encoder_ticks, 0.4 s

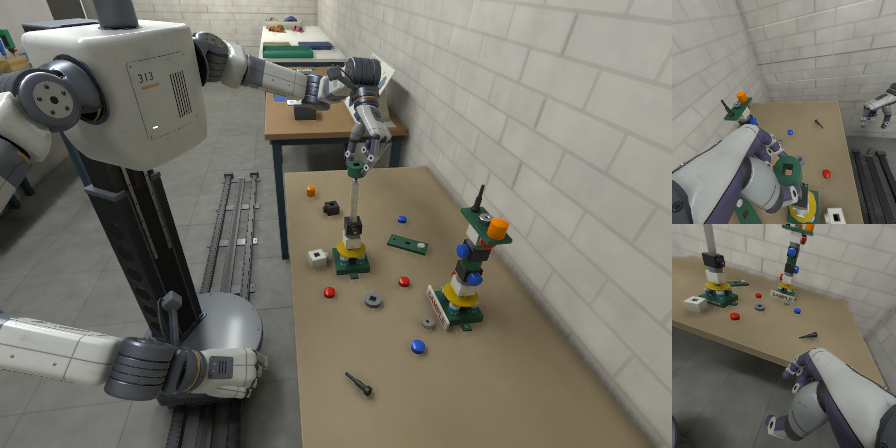R joints 13 62 -33 93 97 -44 -21, 468 -306 50, -19 36 -92, 88 47 1, 38, tips 15 10 124, 15 84 126, 6 43 74, -10 40 66, -22 39 59. L joints 58 45 -47 105 79 -71 27, 545 114 306, -20 -35 -91, -87 50 0, 24, tips 15 -19 124, 16 -71 125, 6 -45 62, -10 -43 56, -22 -41 50. Torso joints 719. Base. Camera 758 -593 669, -28 76 -59, 93 37 3
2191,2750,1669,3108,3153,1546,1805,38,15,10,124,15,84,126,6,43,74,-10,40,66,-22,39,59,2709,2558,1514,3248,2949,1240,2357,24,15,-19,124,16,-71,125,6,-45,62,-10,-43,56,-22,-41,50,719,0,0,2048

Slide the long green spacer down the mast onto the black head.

2191,2750,1669,3108,3153,1546,1805,38,15,10,124,15,84,126,6,44,73,-10,40,65,-21,39,59,2698,2557,1510,3245,2945,1248,2347,9,17,-41,119,18,-50,120,6,-45,63,-11,-42,56,-22,-41,51,719,0,0,2048
